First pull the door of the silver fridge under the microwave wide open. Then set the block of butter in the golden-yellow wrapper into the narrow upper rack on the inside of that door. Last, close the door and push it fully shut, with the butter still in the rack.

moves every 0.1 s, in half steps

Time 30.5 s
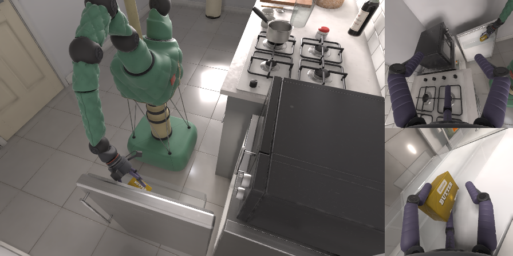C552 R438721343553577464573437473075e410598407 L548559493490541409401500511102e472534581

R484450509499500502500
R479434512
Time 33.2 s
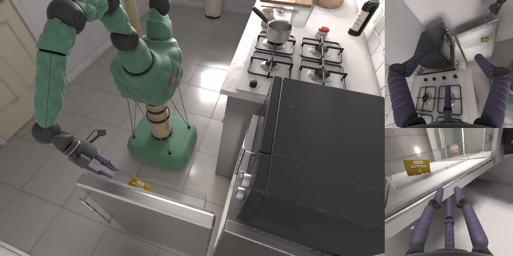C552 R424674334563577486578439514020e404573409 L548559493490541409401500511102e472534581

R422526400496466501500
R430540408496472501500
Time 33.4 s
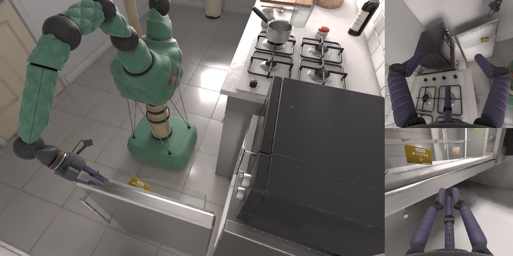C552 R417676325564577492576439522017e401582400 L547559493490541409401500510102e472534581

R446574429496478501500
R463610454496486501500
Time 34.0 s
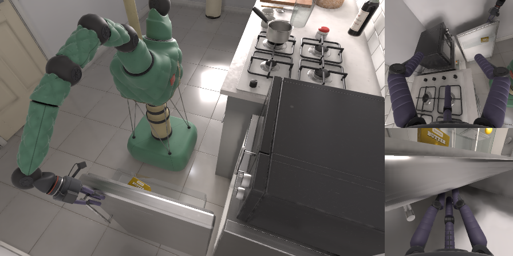C552 R411696319564576499573439532017e396603391 L547559493490541409401500511102e473534581

R527512600
R537508616499500502500
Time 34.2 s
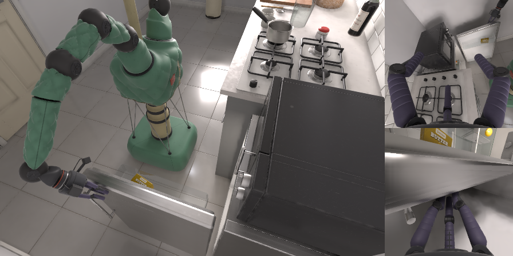C552 R412698324565576498573439532015e397599394 L548559493490541409401500510102e473534581

R547500628499502502500
R558498640
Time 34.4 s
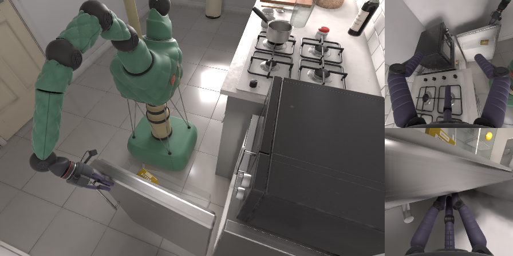C552 R416699336564577497573440532013e398593398 L548559493490541409401500510102e473534581

R571498647
R579498647
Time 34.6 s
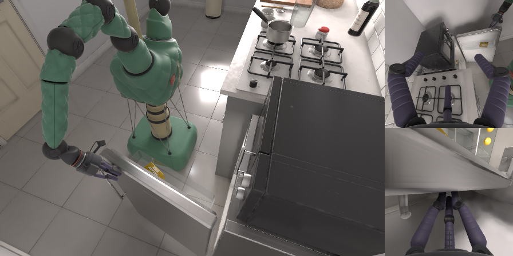C552 R420699344564577496574440531013e401586404 L548559493490541409401500510102e473534581

R589496642
R595496636
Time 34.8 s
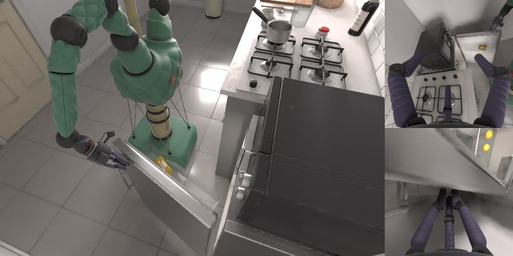C552 R428699358564577496574440531013e404581410 L548559493490541409401500510102e473534581

R606496629
R612496623503500499500
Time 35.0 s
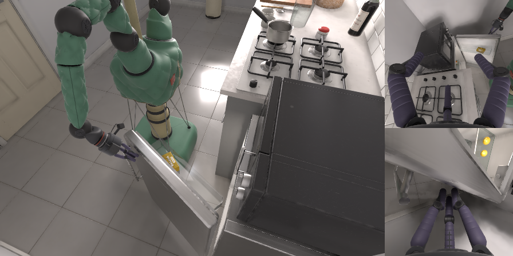C552 R437699369564577496574440531013e407577415 L548559493490541409401500510102e473534581

R619498617
R626498608
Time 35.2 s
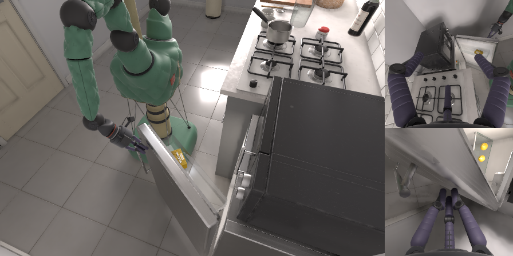C552 R446699378564577496574440530013e411574419 L548559493490541409401500510102e473534581

R631498600
R638496591
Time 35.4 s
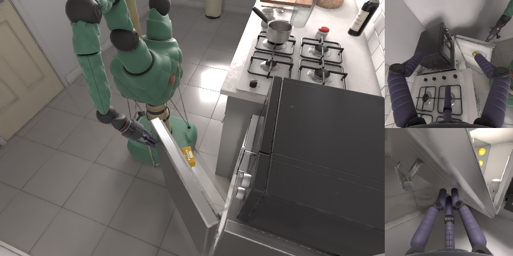C552 R454699384564577496574440530013e415573423 L548559493490541409401500510102e472534581

R643496583500500500500
R648496574e546500526
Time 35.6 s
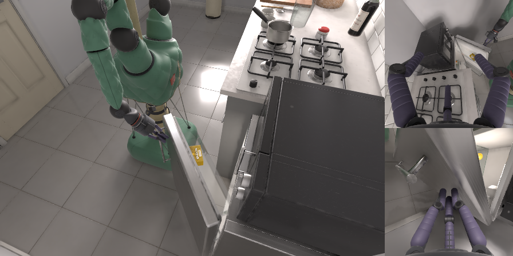C552 R465699391564577496574440530013e418572427 L548559493490541409401500510102e472534581

R652496562e549504512
R656496551501502498500e554514502
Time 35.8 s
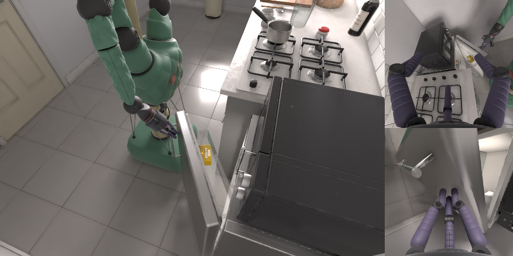C552 R480699398563577496574440530013e422572428 L548559493490541409401500510102e472534581

R657496541e563518490
R660496531e568520487
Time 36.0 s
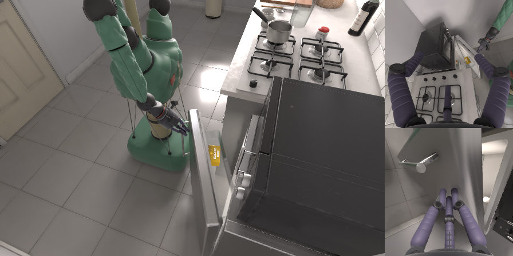C552 R492699401563577496575440529013e426573428 L548559493490541409401500510102e472534581

R657496522e572526487
R650496511e573534489
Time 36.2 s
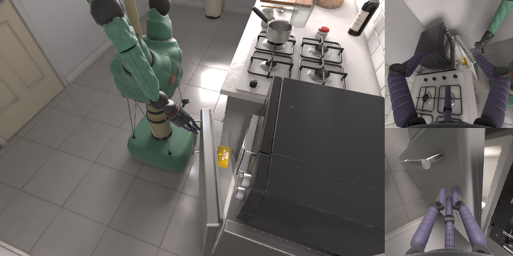C552 R505700403563577496575440529013e432575427 L548559493490541409401500510102e472534581

R637494502499502497500e569530490
R621494497
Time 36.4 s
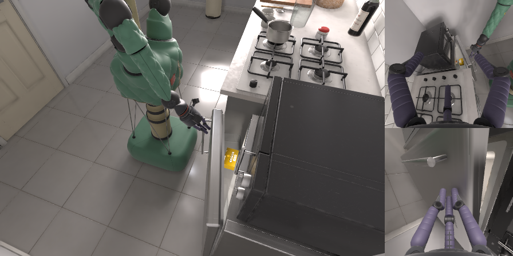C552 R514700404563577496575440529013e438577426 L548559493490541409401500510102e472534581

R604494491
R591494489
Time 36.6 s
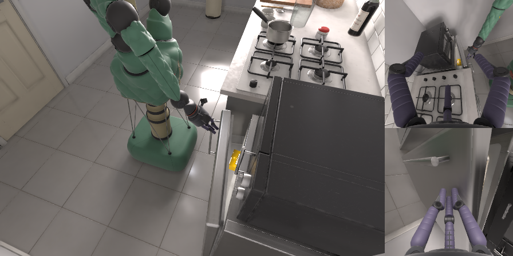C552 R525700404563577496575440529013e443579425 L548559493490541409401500510102e472534581

R579492485
R568494485
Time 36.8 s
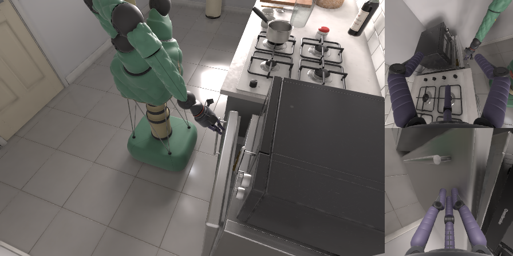C552 R532700403563577496575440529013e447581424 L548559493491541409401500510102e472534581

R560494486
R551494488499500497512
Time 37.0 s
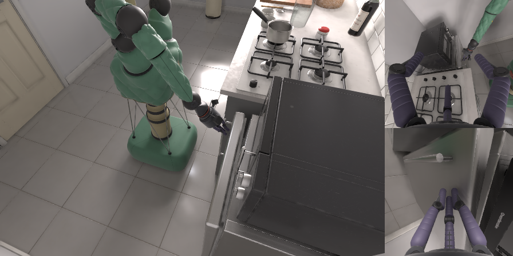C552 R537699402564577495575440529014e450582422 L548559493490541409401500510102e472534581

R520486496
R485476507500500500536
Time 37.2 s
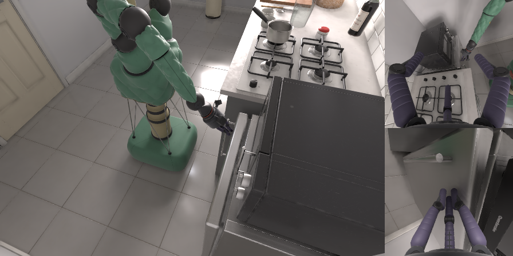C552 R540699401564577495574440529013e452582422 L548559493490541409401500510102e472534581

R447458518
R416444530500500500540
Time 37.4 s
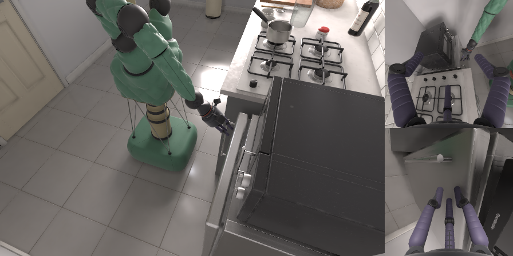C552 R537697402564577495574440529036e449579423 L548559493490541409401500511102e472534581

R394438538500500500537
R392438539500500500526
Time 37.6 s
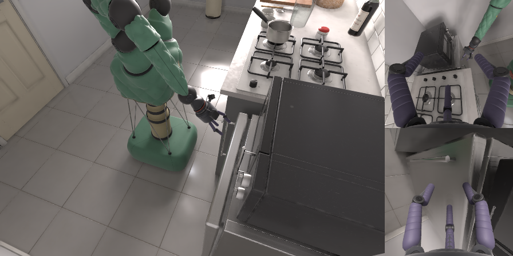C552 R530692404564577495574440529072e442574427 L548559493490541409401500511102e472534581

R406448534
R430460527
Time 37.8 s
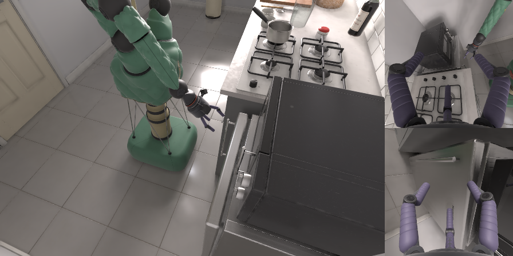C552 R523688407564576495574440529081e436569431 L547559493490541409401500511102e472534581

R456474519
hold
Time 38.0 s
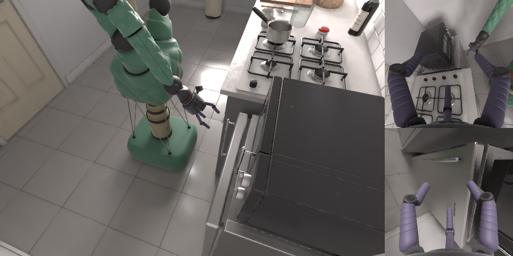C552 R517685409564576495574440529081e432566433 L548559493490541409401500511102e472534581

hold
hold
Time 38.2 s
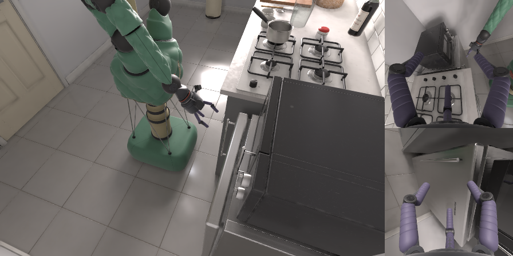C552 R516684409564577495574440529081e431566433 L548559493490541409401500511102e472534581

hold
hold
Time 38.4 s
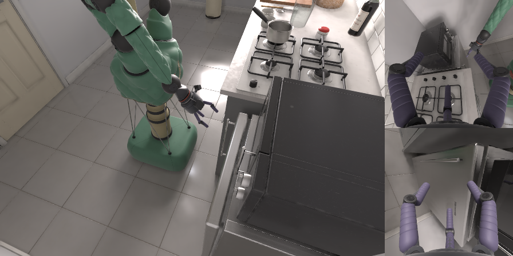C552 R516684409564577495574440529081e431566433 L548559493490541409401500511102e472534581

hold
hold
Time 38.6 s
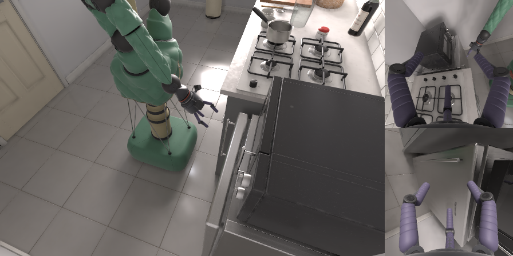C552 R516684409564577495574440529081e431566433 L548559493490541409401500511102e472534581

hold
hold
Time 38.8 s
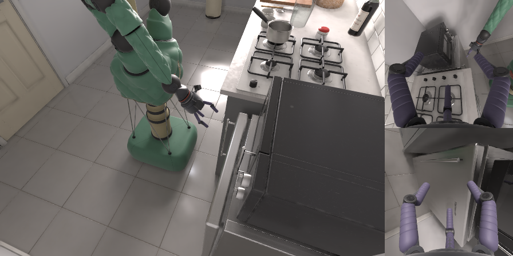C552 R516684409564577495574440529081e431566433 L548559493490541409401500511102e472534581

hold
hold
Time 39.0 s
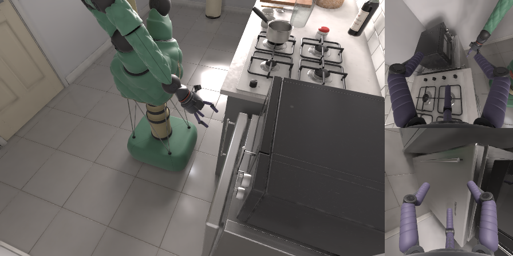C552 R516684409564577495574440529081e431566433 L548559493490541409401500510102e472534581

done
